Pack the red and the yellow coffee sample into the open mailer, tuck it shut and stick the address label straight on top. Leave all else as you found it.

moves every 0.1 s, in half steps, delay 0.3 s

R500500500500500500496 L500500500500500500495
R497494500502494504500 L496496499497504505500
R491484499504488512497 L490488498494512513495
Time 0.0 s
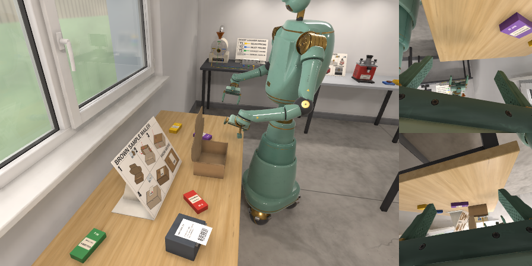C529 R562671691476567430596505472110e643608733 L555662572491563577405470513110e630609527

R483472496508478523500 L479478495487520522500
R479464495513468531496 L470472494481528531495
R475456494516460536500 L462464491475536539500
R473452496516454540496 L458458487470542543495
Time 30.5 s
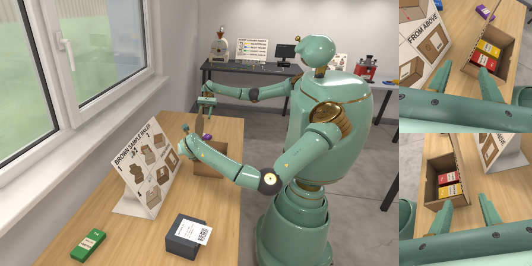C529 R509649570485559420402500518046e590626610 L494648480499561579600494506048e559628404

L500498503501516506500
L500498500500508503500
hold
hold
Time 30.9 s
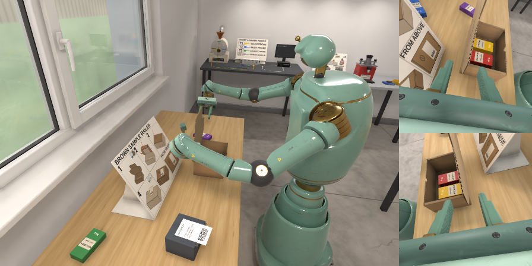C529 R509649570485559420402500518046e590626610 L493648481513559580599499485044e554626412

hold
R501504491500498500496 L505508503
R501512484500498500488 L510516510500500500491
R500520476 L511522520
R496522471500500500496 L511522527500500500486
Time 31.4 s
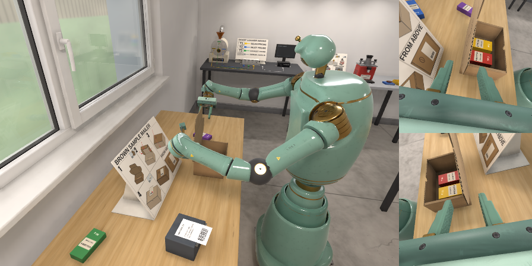C529 R509649570485559420402500518046e590626610 L493648481514559580598500482044e553625413

R497518473 L509520526
R498514479500500500483 L505514521500500500483
R499508487 L502510514
R500506493 L501506508
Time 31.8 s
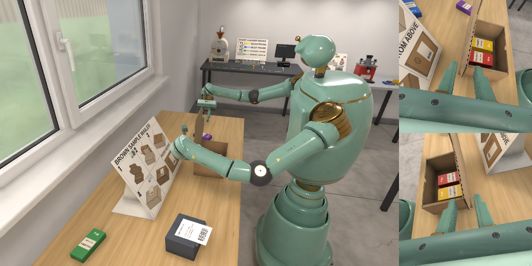C529 R509652566486559420402500517030e589628607 L495651484514559580598500482030e554628414

R501502496 L502502504
hold
hold
hold
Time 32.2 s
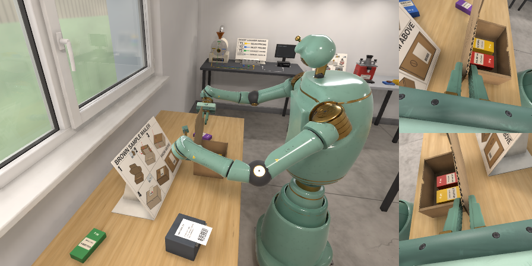C529 R508655562486559420401501517013e589629606 L495655488515559579598500482013e554629416

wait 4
R506500499500508500497 L503500500500494500497
R507498497500514500500 L504500501500486500500
R509498497500522500497 L510498500500478500497
R512498496502530501500 L513498499500470500500
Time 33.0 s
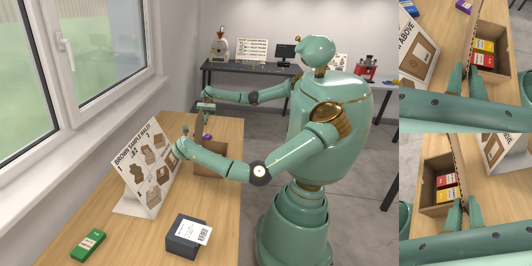C529 R508655561486559420402501518013e588630606 L496655489514559580598500483013e554629416

R515498496502534501497 L517498500500466500497
R515498496499536502500 L516498501500464500500
R513498495499536502500 L516500501500464500500
R512498494500536500500 L514500500500464500500
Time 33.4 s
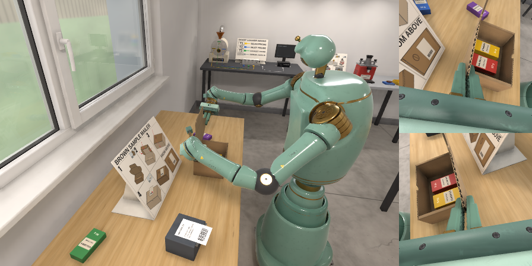C529 R510655561472560425406500535002e596633610 L497655489500559581600500501003e559633410

R513498492500536500500 L515500503498464499500
R513498492499536502508 L515500503498464499508
R511498491500536500500 L514502505498464499500
R510498490500536500500e525520496 L514502505498464499500
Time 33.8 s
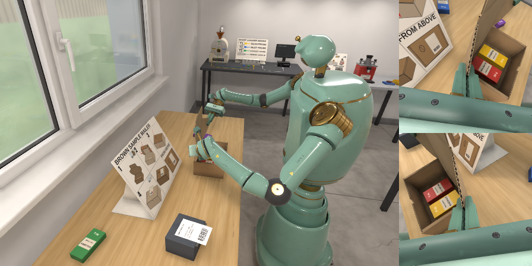C529 R513655559453559435419500559002e607637614 L501655489478559578596500527002e567637402

R510498490500536500500 L513502506500464500500
R510498490500536500500 L511502508500464500500
R508500489499536502500 L511502508500464500500
R506500487499536502500 L510502510499464502500
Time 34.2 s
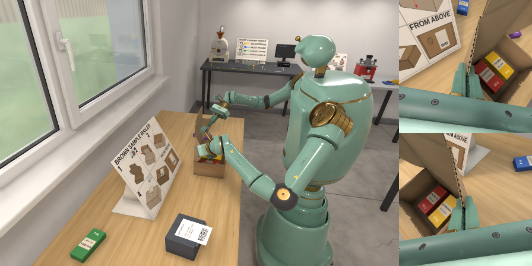C529 R515655557437559450438500578003e613639615 L504655490458559569586500552003e572640399

R506500487499538502500 L510502510499462502500
R506500487500538503500 L510504510500462503500
R508500486499538504500 L512504511500464503500
R509502487501538506500 L512504511501464506500
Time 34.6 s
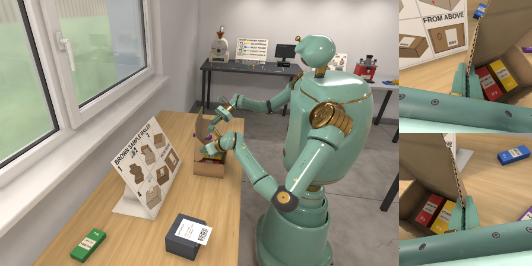C529 R517655554426559468460500592003e616646610 L506655492441558556569500572003e576646403

R509502487500536507500 L512506511503462507500
R509504487500536510500 L512508511501464508500
R511506488501536513500 L512508511503464509500
R511506488500534514500 L513510509505466513500
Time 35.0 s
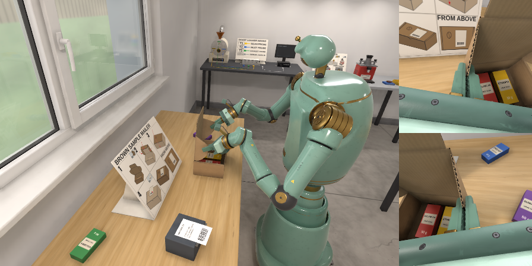C529 R519656551418556489486499599003e616655598 L509655495426555539548501588003e581655414

R514508488499532519500 L515512506506466516500
R515512489501530523500 L518516505505470521500
R516514491502524528500 L519518501506476526508
R519516494504518532508e537508496 L520522499508484530500e531508490
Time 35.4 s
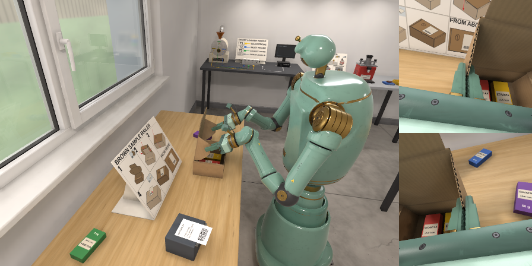C529 R521657548412547509511500599003e620663584 L511656497414547522524500597003e589662427

R519520497506510533500 L519524497507490532500e524504476
R519522497506504536500 L518526495505496535500e521500470
R518524498508500535500 L516528494503498534500e518500474
R517522497505500531500 L516526494505498531500e514500483
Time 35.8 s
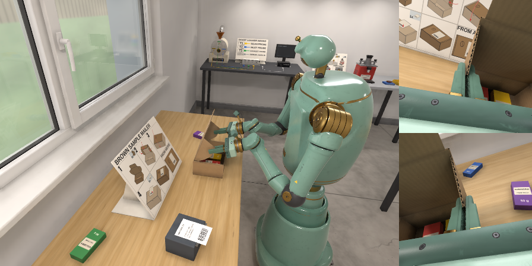C529 R524660546407528523525503597004e627666578 L515659498404527511511496599004e597665429

R513518499504500522500 L512522496504498522500
R507512500503502517500 L508516496501498516500
hold
R500502503
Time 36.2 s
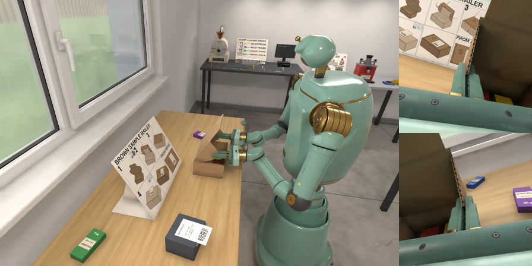C529 R528665545403504524524505597004e633666582 L519664497401503511511494599004e600665424

R500500503 L500504497
hold
R500500503500500500521
hold
hold
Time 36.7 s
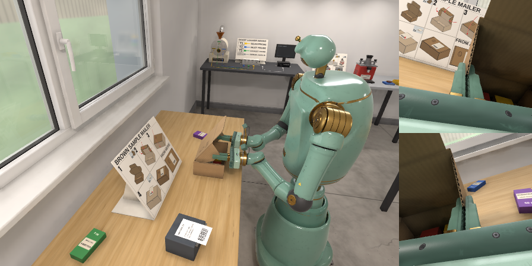C529 R528666545403499524524505597004e634666582 L520665497401498511511495599003e601665423

hold
R503500500
R518500495
R537498492
R554496496499492494500
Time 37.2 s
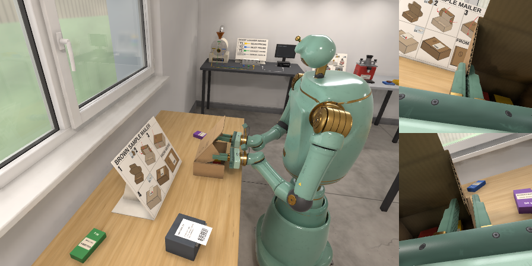C529 R528666545403499524524505597025e635666582 L520665497401498511511495599003e601665423

R558492504500484490500
R542488517499476484500
R519484525498472482500
R505478531499468480500e491442604
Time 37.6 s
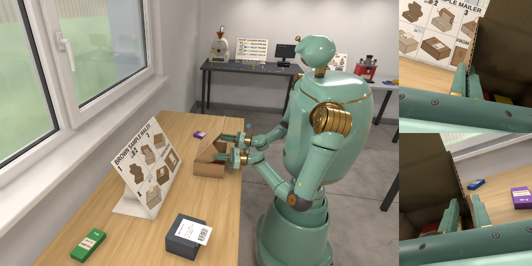C529 R535666544402500522522505597025e640665584 L520665497401498511511495599003e601665423

R499474529500468478500e480432603
R496468524503468478500e471424594
R493462517507470480500e463420584
R488458514510470482500
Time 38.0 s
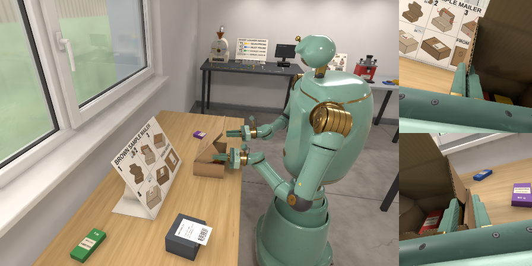C529 R541663548401511506506505600025e644656602 L520665497401498511511495599003e601666423

R486454510511468481500
R483448507514468480500
R481444503515470481500
R480444501515472481500
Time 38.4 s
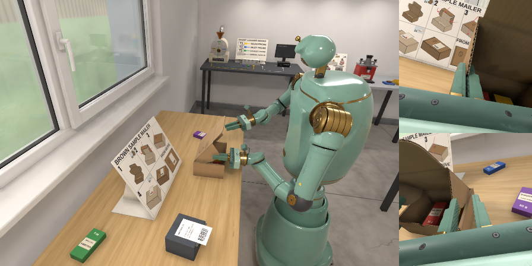C529 R540656554406528482481501598025e637639620 L520665497401498511511495599003e601665423

R480444498517470483500
R478444497517470483500
R477446491516472484505
R478450482517470483500
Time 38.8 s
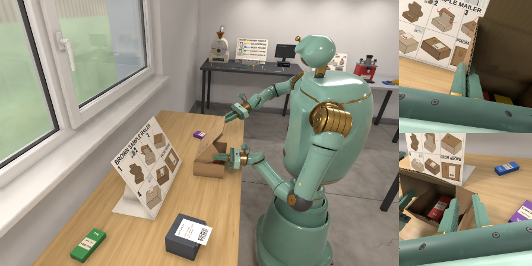C529 R536644555417543466460495591025e627621630 L520665497401498511511495599003e601666423

R479456471515470481507
R479464461515470481500
R477472450515470481511
R477482435515470481500
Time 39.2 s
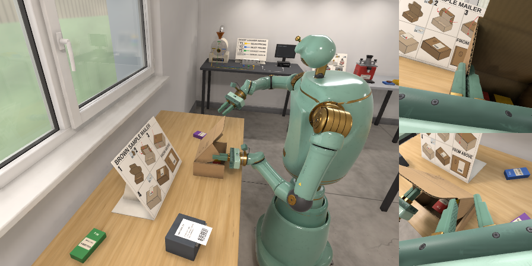C529 R531633553431557456440489580030e616610632 L520665497401498511511495599003e601666423

R476490422515472481514
R476502408514472480500
R478510399513474482513
R478514399511476484500
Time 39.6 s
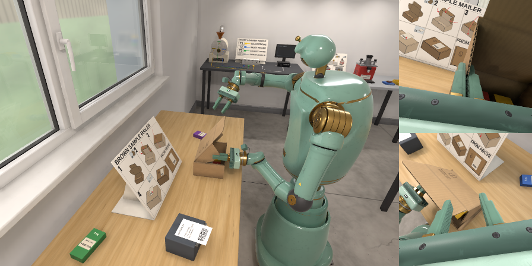C529 R526627543450571450423490563047e598605625 L520665497401498510511495599003e601666423

R481514409510478485506
R486510429508484489500
R492508453505490493500
R494502477
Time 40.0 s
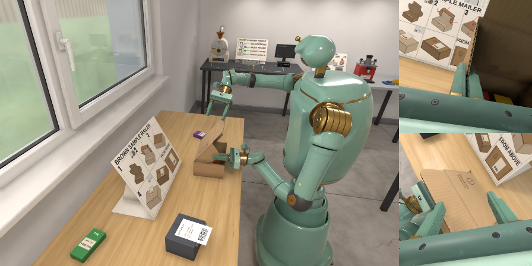C529 R522628525468580449412495548074e578602608 L520665497401498511511495599003e601666423

hold
R500500500500500500500
hold
hold
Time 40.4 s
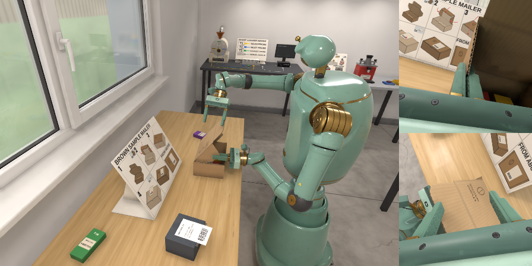C529 R519630512480585451407500538080e570601597 L520665497401498511511495599003e601666423

hold
hold
hold
R499500502
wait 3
R498514499500498500500
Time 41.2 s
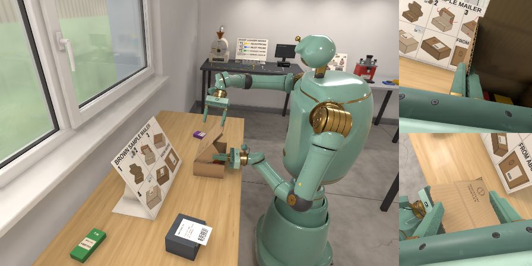C529 R519630512480585451407500538080e570601597 L520665497401498511511495599003e601666423

R497530498500496500495
R508540496
R523542494500498500495
R529546493 L498500499500500500500
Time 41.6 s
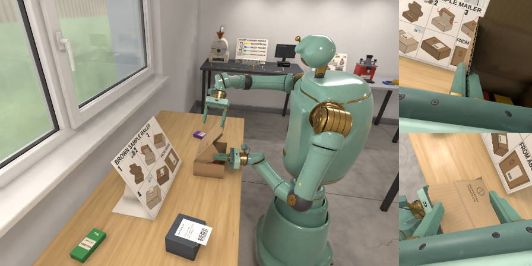C529 R518632512481585451407500537080e570602597 L520665497401498511511495599003e601665423

R525552496500500500494
R514558498
R504560498502500501496
R496552499
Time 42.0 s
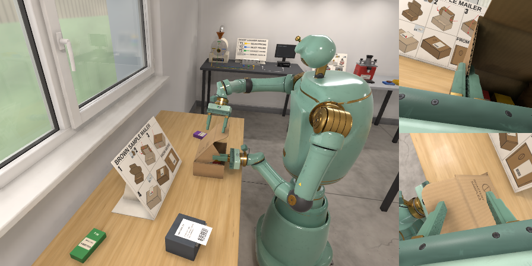C529 R522640511482585450407501536070e572607597 L520666497401498511511495599003e601665423

R490540500
R493524500
R497510500
L502498501
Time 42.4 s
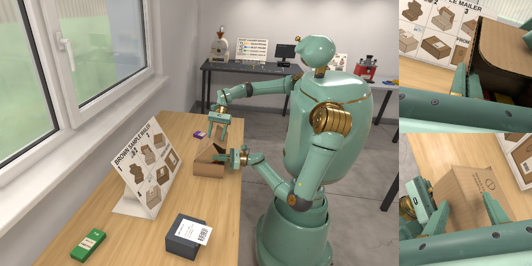C529 R523651510482584450407501536060e574614597 L520666497401498511511495599003e601665423

hold
L502498501500500500521
hold
hold
hold
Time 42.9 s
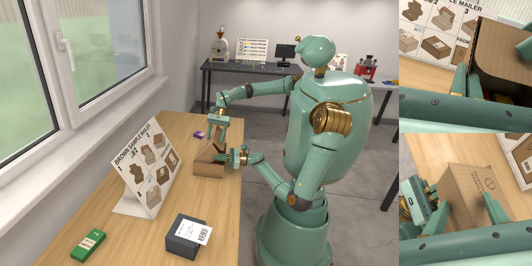C529 R522653510482585450407501536060e574615597 L519666497401499511511495599003e601665423

L503502500
R499502502502500501497 L518502498
R499502502502500501509 L539500493
L558502480495502497500
R499500502 L561504465489504492500
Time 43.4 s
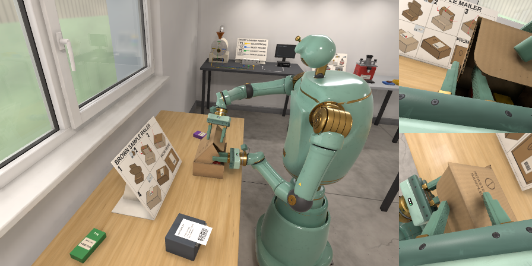C529 R522653510482585450407501536060e574615597 L520666497401499511511495599024e601666423

R500500500502500501490 L532508447481506485500e517482434
L497510434475506480500e493472427
R500500500500500500509 L470510435473506476500e475466434
L456510445474508474500
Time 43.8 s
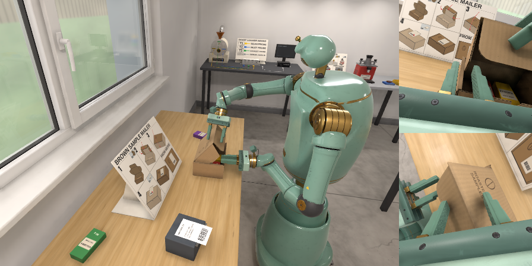C529 R522653510481585450407500536059e574615597 L531667491401504513513500599024e608665417

L446512455475508473500
L437512461476508471500
L435512471478510472500
L437510483481514472497
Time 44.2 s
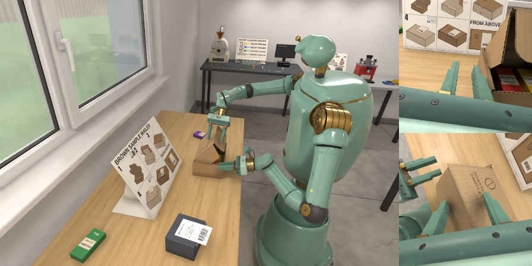C529 R522653510482585450407500536060e574615597 L526669480403521516519514597024e604659403

L443510494484522474500e429456480
L449510506487528476496e431448476
L459510513492530480500
L465508519497532481500
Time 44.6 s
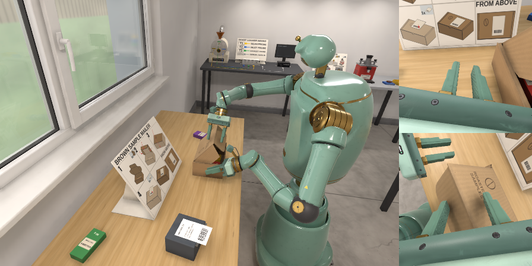C529 R522653510482585450407501536060e574615597 L511672474412544519533526591021e592652398

L470508523498536482500
L474506526499536484495
L478506528502536487500
L481506531503536485497
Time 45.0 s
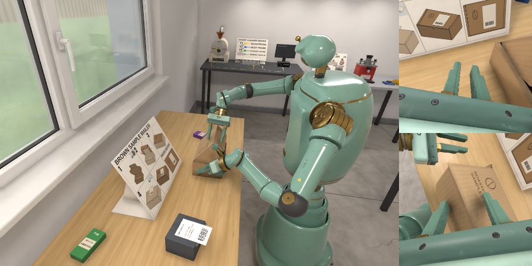C529 R522653510482585450407501536060e574615597 L503674476424556532553526581018e579642395

L483506532503536485500
L484504533504538488500
L485504531504538488500
L484504530504536488497
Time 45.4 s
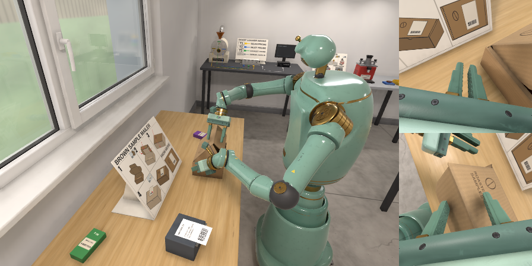C529 R522653510482585450407501536060e574615597 L497675483443564552577518562010e570633394

L484504530502536487500
L485504529504536488495
L488502528504536488500
L489502526504532491500
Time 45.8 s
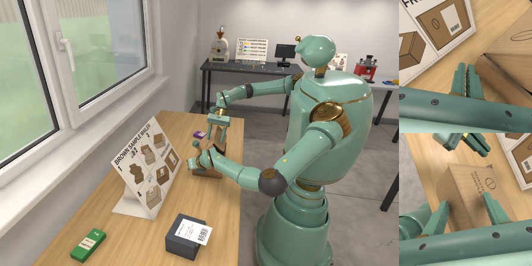C529 R522653510482585450407501536060e574615597 L493676490464566566591510540004e561624399

L492500521503526492500
L495502514502516494500
L499500509500508497500e489494519
L500500503e495494504
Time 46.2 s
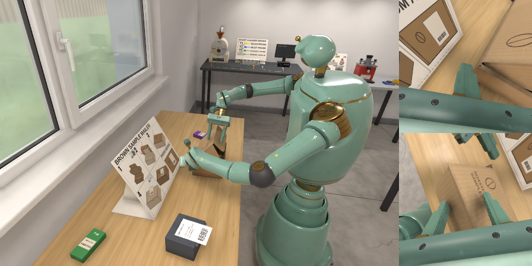C529 R522653510482585450407501536060e574615597 L490677495486567573599502516000e554625410

L500498500500500500500e498498499
hold
hold
L501508506
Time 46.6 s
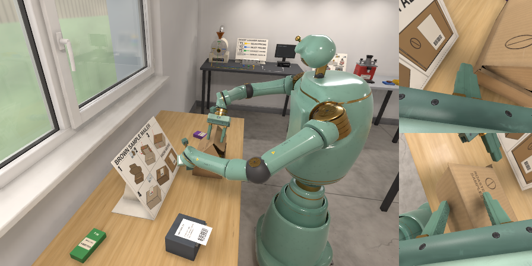C529 R522653510482585450407501536060e574615597 L490677496492567574599500511000e552625415

L502520511500502500500
L504528515
R498502499 L506528516
R500512500500500503500 L512518511
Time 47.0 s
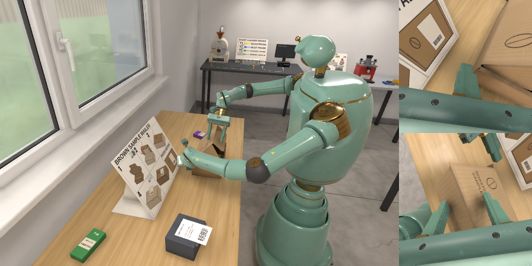C529 R522653510482585450407501536060e574615597 L490678497492567574599500511000e552625415

R503522500501502506500 L517506504
R503528500501502508500 L513500502
R503532500501502508500 L506500502500502500500
R503534500503502509500
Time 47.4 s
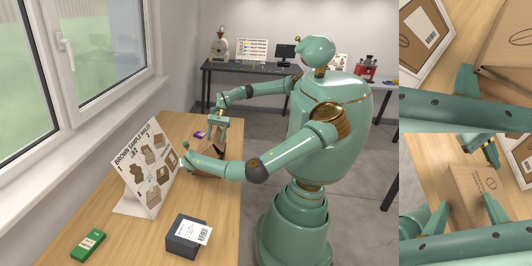C529 R522655510481585450407500536060e574616597 L492683500493567574600500510000e553628418

R502536501502502511505
R503534500502500511500
R504534501502500511512
R504532501504500512500
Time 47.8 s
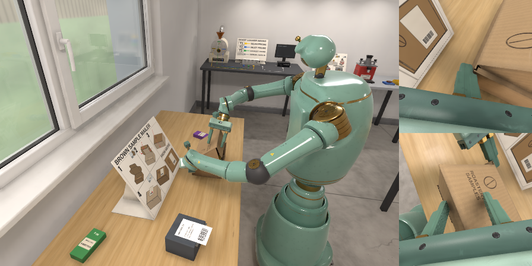C529 R523661510475584452407493537061e576619597 L492683500493567574600500510000e553628417

R506530502504502512508
R508530503502502511500
R509526501501500508500
R506518502500500503500
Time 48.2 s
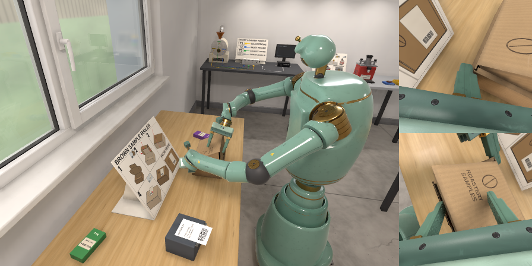C529 R524667510468582453408485536081e579624598 L492683500493567574600500509000e553628417

hold
hold
R514514498499502494521
R527522492499502487527
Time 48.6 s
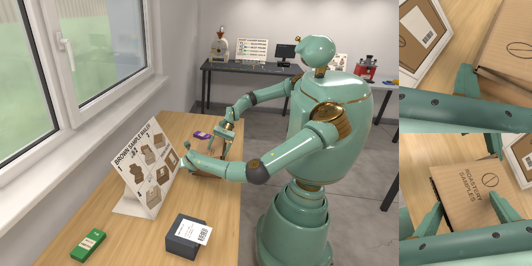C529 R525671510463580453409479536081e582628599 L493683500493567574600500509000e553628417

R528524491497500481500
R523524492496500478500
R513524495497500483500
R509520497
